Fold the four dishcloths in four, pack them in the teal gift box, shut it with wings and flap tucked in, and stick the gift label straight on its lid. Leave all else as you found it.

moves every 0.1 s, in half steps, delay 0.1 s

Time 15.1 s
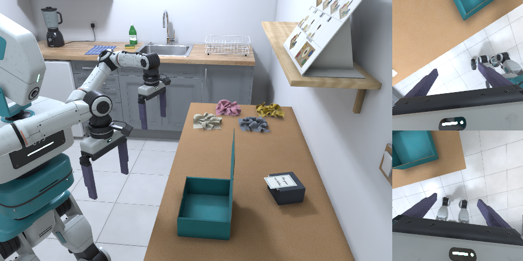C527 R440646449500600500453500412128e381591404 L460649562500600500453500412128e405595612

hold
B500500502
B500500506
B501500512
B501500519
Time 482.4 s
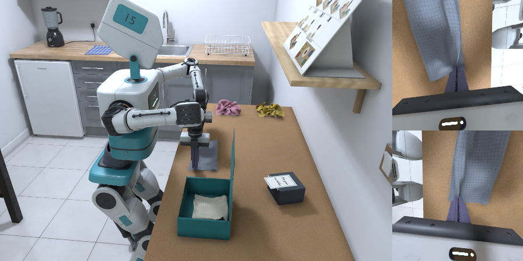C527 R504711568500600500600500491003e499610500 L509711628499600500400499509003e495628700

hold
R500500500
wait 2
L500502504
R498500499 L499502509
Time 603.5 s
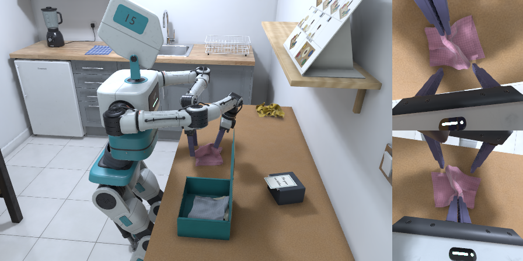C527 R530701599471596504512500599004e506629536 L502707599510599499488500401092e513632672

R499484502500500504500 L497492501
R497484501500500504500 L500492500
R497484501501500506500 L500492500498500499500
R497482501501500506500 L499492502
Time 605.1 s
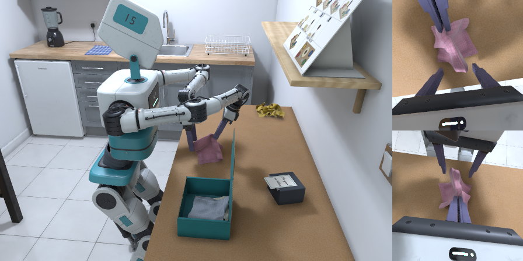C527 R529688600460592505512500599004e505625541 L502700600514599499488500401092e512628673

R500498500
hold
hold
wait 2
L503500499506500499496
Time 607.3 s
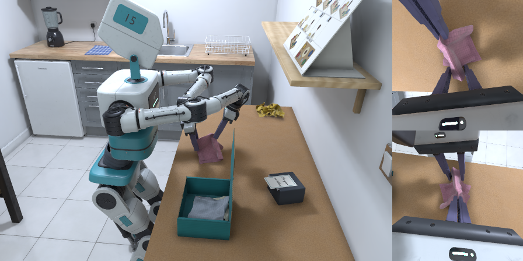C527 R529688600460591505512500599004e505625541 L506701599522596519495521402040e516625656

L500498500497500501490
L500498500496500500500
L500500500496500500495
L499500502
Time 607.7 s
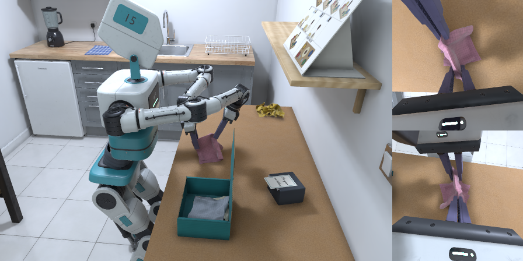C527 R529688600459591505512500599004e505625541 L506700599522596517495518402021e516625658

L499498502497500501494e499492513
L500498500494500501500
L502498501493500500497
hold
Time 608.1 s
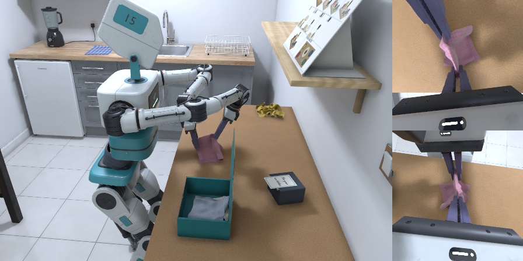C527 R529688600459591505512500599004e505625541 L506700599521597514495515401010e515625660

L500498500496500500495
L500498500496500500500
L499498502497500501500
hold
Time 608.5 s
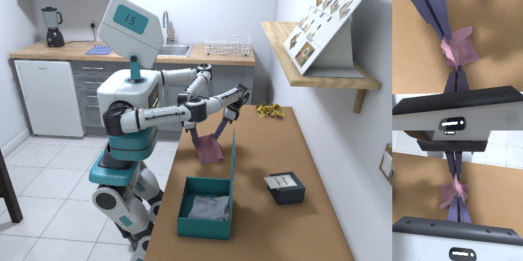C527 R529687600460591505512500599004e505625541 L506700599522597510495511401004e515625663

hold
hold
hold
R501498498503492495500 L501494503492498502500
R503494495505484491500 L500486504483498504500
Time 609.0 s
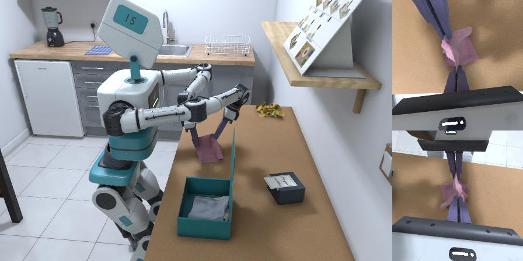C527 R529687600460591505512500599004e505625541 L506700599521597510495511401004e515625664

R505490496502488489500 L498480503487498506500
R504488498498498487500 L499476502493500507500
R505484496498502485500 L501472498498502508500
R505482496498504485500 L500470500498502508500
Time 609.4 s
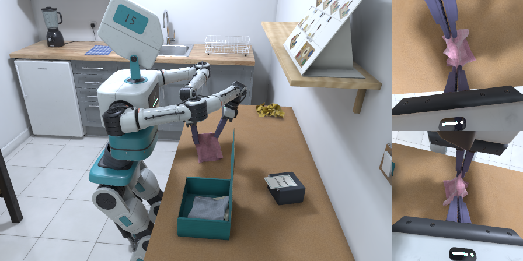C527 R529686599467594503504499600004e505622538 L506696600517599501496502400004e512625672

R505482496498504485500 L498468499499502506500
R507480497498504485500 L498468499499504506500
R505480496497504486500 L500470500500504507500
R505480496498504487500 L502470501500504507500
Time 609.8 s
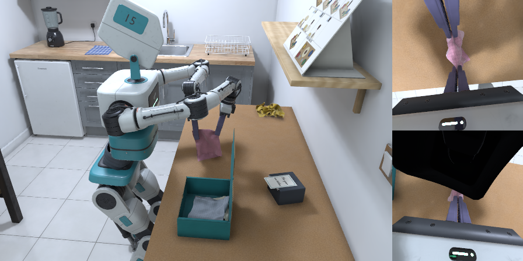C527 R531682598479598502507499600004e505617533 L506689600512599500493500400004e511622674

R503480495497504489500e493472484 L501472498500504504500
R504478493499504490500 L499472497500504504500
R505476491499506490500 L499472497501506506500
R505474489499506490500 L503472495501506506500
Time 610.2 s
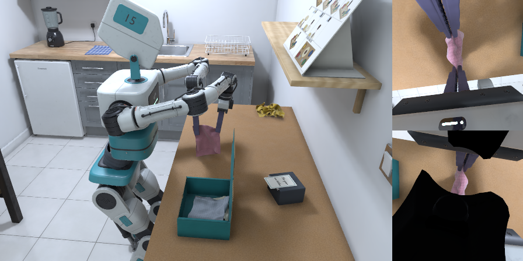C527 R531677597487599501510500600004e504612530 L506682600507600499490500400004e511619674

R505474489499506490500 L501472494500508504500
R506476487498508492500 L501472494501508503500
R504478486497508493500 L501474494501508503500
R503480483499508494500 L501478494499508502500
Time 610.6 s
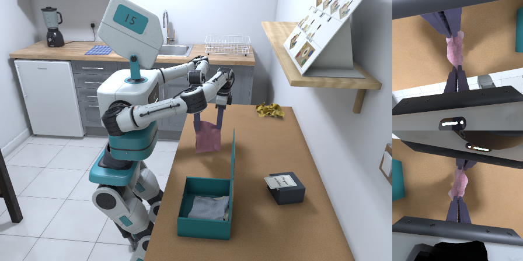C527 R532671595494600501515500599004e503608526 L507676598504600500485500401004e511617673

R504482482499510497500 L502482492500510500500
R504482479500512500500 L504482490500512500500
R505482473500514500500 L503484488500514500500
R503484469498516499500 L502484485500516500500
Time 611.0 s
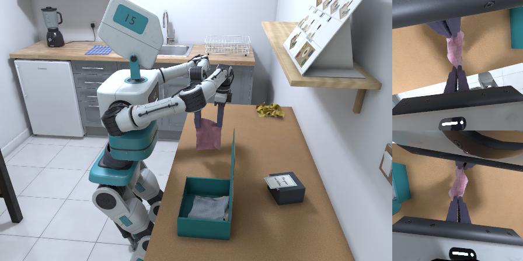C527 R533667591496600501522500597004e502605523 L507672597504600499477500403004e511615671

R502484466498518499500e492484471 L504484482502518501500
R502484462500520500500e489482468 L505484480500520500500
R503484457500522500500 L506484478500522500500
R501486456500524500500 L506484478500522500500e502486478
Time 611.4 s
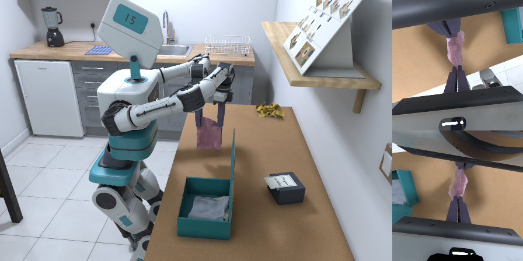C527 R533663584497600502535500594004e501602516 L509668593503600499465500406004e512614667

R499486455498524499500 L506486475500524500500
R499486452497524501500 L507486474500524500500
R499486452497524501500 L508486472500524500500
R498488450500526500500 L510486473500526500500
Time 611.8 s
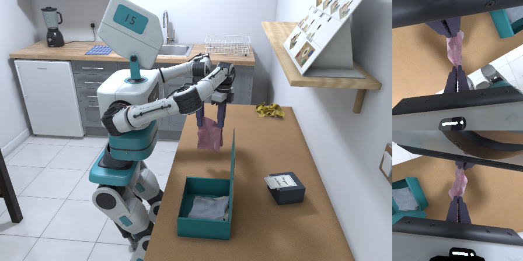C527 R533660574497600502551500586004e498600507 L510665587503600498449500414004e513612662

R495488450500526500500 L510488473500526500500
R496488453499524502500e480488464 L510488473500524500500
R498488454497524501500 L510490473500524500500
R497490456497524501500 L510490473500524500500
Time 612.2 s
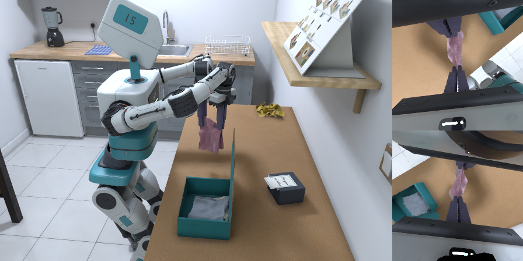C527 R532657564497600503566500575004e494599499 L512662581502600498434500425004e514611656

R496492457498522499500 L510490473501522498500
R495492459498520499500 L510492476501520498500e496482479
R494492464499520502500 L509492477500520500500e494478482
R497492467499518502500 L508494479500518500500e496484483
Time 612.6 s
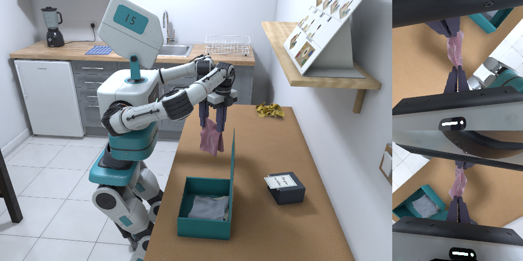C527 R531655555498600503578500563004e490598491 L514659575502600498423500437004e514609650

R496494472498516499500 L509496482500516500500e498490485
R496496476498514499500 L507496485500514500500
R497498482500510500500 L505498489498510499500
R499500486499506502500 L505498491499508497500
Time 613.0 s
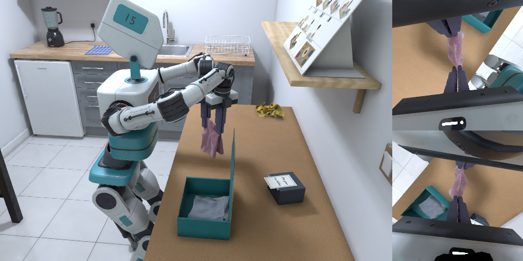C527 R530654549498600503585500553004e487597487 L516658571501600497415500447004e513607646

R501500491 L503500495
R500500496498502499500
hold
hold
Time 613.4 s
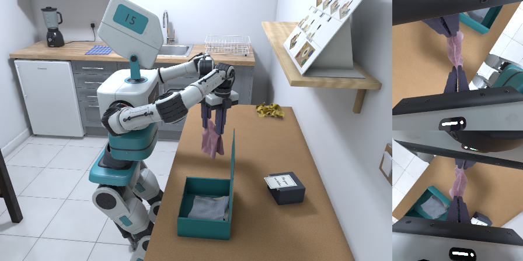C527 R530654547498600503586500550004e487598485 L516658570502600497413500450004e513607645

R500500500
hold
B500500498
B499500489
B497500476
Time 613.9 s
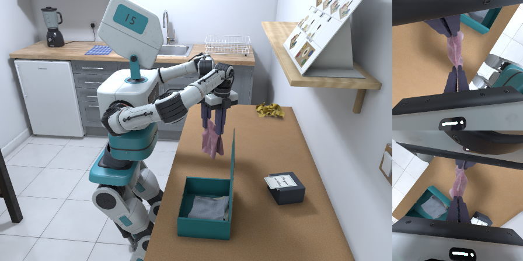C527 R529654547498600503587500550004e486598485 L516658569502600497413500450004e513607645

R499500497 B495500463
B493500451
R499500497 L498500499 B492500441
B492501434
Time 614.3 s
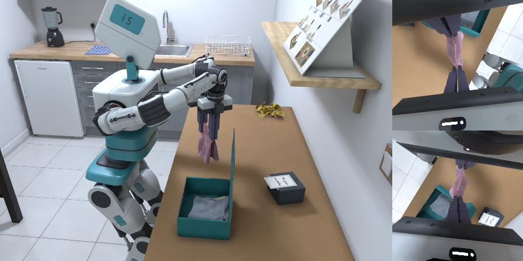C527 R521654534498600503592500539004e473598479 L511658558502600497408500461004e517607635

R499500497 B491501429
L500500500 B491501426
B491501426
B491501428
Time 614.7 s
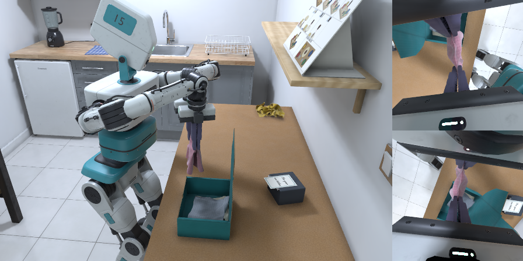C527 R503654514499600504598500518004e445598471 L498658540501600496402500482004e521607614

B491500433
B492500440
B494500449
B495500459
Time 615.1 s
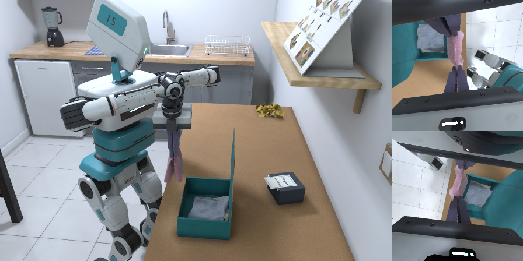C527 R483654500500600504600500498004e417598470 L484658526501600496400501502004e521607594

B497500472
L502498501 B498500485
R503500502 L503500502
L503500502
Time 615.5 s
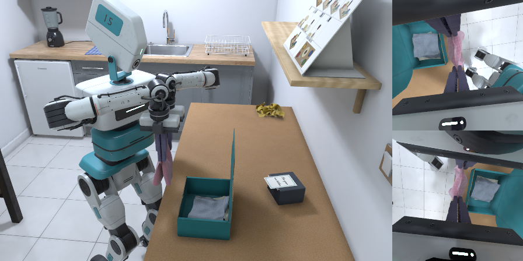C527 R475654496500600504600500490004e404598471 L478658522500600496400501510004e519607585

hold
hold
hold
hold
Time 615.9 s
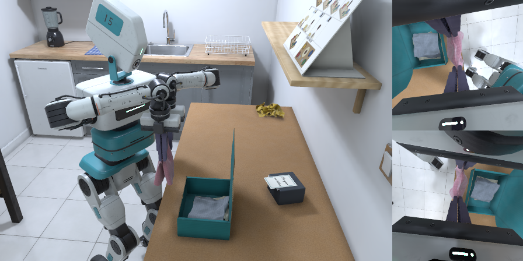C527 R476654496500600504600500491004e405598471 L478658522500600496400500509004e520607585

R500500500
hold
hold
hold
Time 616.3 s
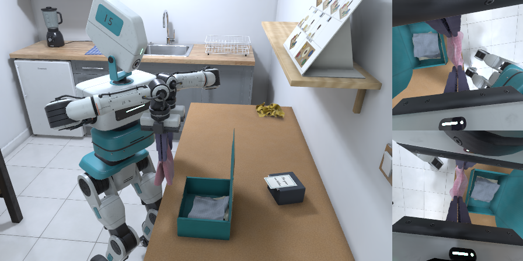C527 R476654496500600504600500491004e405598471 L478658522500600496400500509004e520607585

hold
hold
hold
hold
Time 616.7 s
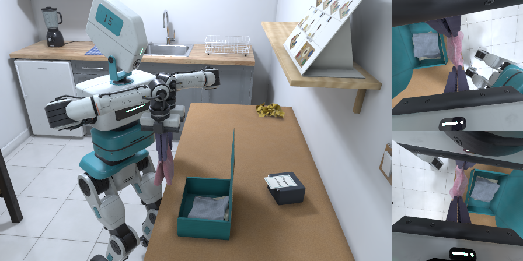C527 R476654496500600504600500491004e405598471 L478658522500600496400500509004e520607585

R499508490 L499508490
R499518478 L499518478
R498528468 L500526469
R500530465 L500530465500500500500
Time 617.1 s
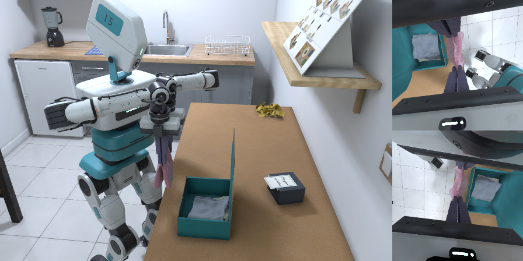C527 R476656493500600504600500491004e404599470 L478661519500600496400500509004e519608584

R501532463 L500534465
R502534462499500497500 L501534463
R501534463 L501534463499500497500
R502532466 L504532467
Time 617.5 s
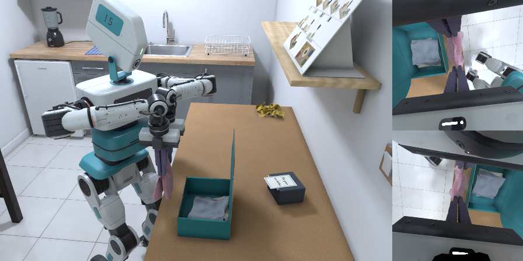C527 R476663485501600504600499491004e402603468 L478668511500600497400500509004e516612578

R504528474498500499500 L505528477
R508524484 L508522484498500499500
R511518490498500496500e503502499 L511518490499500497500
R516514493e506500501 L516514493
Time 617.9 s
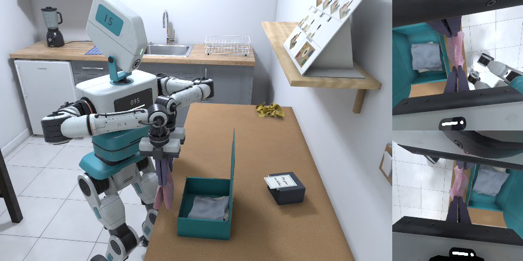C527 R477669480502600503600499491004e402607466 L480674506502600497400502509004e513615575

R523510493499500494500e512502503 L524510496500500496500
R532510494499502494500 L531508495499500494500
R536508494499502494500 L536506494499500494500
R541506495500500493500 L541508495500500493500
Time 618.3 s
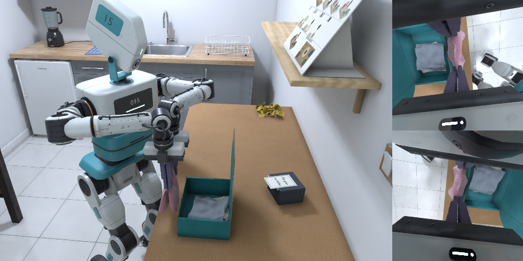C527 R483672479505600503599495490004e404608467 L485676505505600496401505509004e514616575

R541508495498500492500 L543508496498500492500
R543510496498500492500 L543508496498502492500
R544510494499500490500 L543510496499500490500e502492504
R541512495499500490500 L543514496501500491500
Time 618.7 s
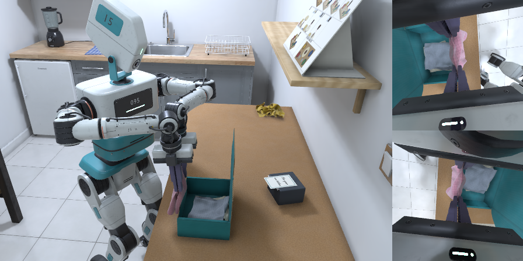C527 R492673478511599502599489491004e409609468 L494678504510599495401511509004e515617576

R541518495499500490500 L541516495499500490500
R543522496499500490500 L540524496499500490500
R540530496497500489500 L542530497499500490500
R540534496498502487500e511514502 L542532497497500489500
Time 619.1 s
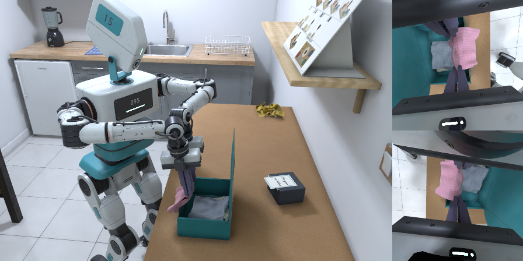C527 R501678477518598502598482491004e414612469 L504683503517598495402518509004e516617577

R540536496498502487500 L540534496498500487500
R538534495497500489500 L535534496500500488500
R534532495497498489500 L531530495500500488500
R531530495500496488500 L530528497498496487500
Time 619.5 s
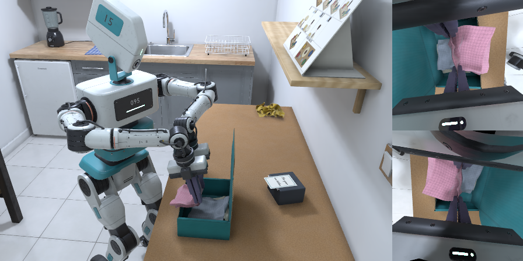C527 R510686476526597501596474491004e417616470 L512690502526597495404526509004e517620577

R530530497500494488500 L524526499497494489500
R530532497497492489500 L522524499499492490500
R530530497499492490500 L520522498501492491500
R528528496500492493500 L520520498500492493500
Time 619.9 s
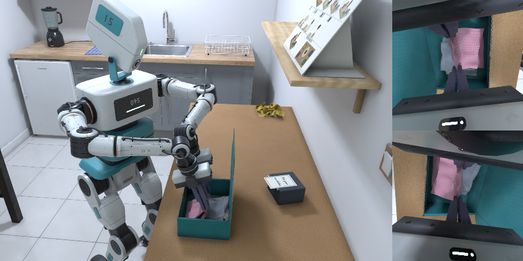C527 R516692476534594502594467497004e419622470 L517696502533594495406534504004e516623576

R525530497499492494500 L520522498499492494500
R524530499498494496500 L519524500499494497500
R523528497499494497500 L517522499499494497500
R521528496499494497500e517512510 L515518498499494497500
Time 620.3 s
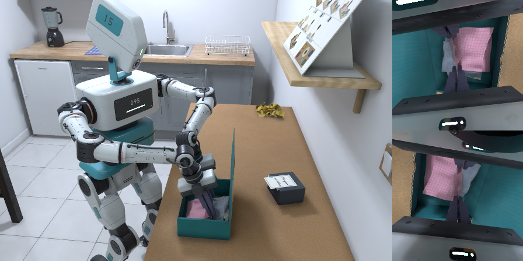C527 R522699475536593504593464502004e422627471 L522701501536593497407536499004e516626575

R518522497499496497500 L513516498501496498500
R511516497 L510512499501496498500
R506508499
hold
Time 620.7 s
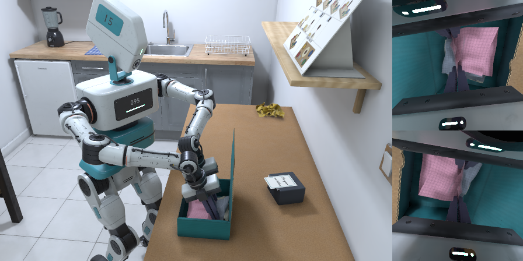C527 R525703475537593505593463504004e425630473 L524704501538593499407537496004e515628574

hold
hold
R501506498 L504502500
R504510498 L506504501
R508510498 L507504500
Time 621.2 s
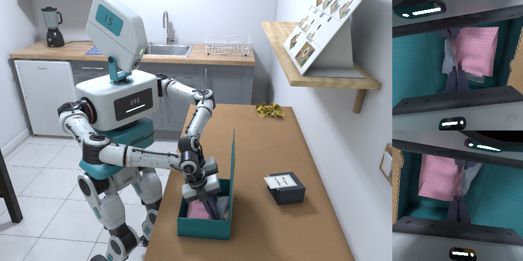C527 R525703475537593505593462504004e426630473 L524704501538593499407538496004e514628574

R508508498500498500516 L510504499500500500516
R510506499 L510502499
R513504498 L512502500
R511502497500504496500 L509500501498504496500e506490509
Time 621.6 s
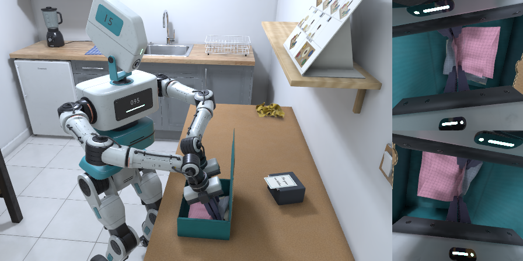C527 R527705475537593506593463505007e428632475 L526705500538593499407537496004e515629574

R506500501504506493500 L506502499495508492500
R502500501502504492500 L507500500498506492500
R504500500501502491500 L511498497500502493500
L511498497
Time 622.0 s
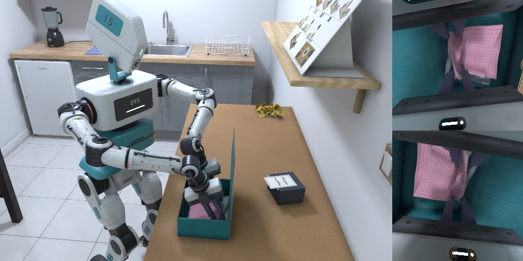C527 R529705474541591506591459501020e427633474 L528705501541591496409541498020e516628575

R503498499 L508498498499500497500
R500492500 L503490502
R494482501 L496480502
R490470501 L487470502501500503500
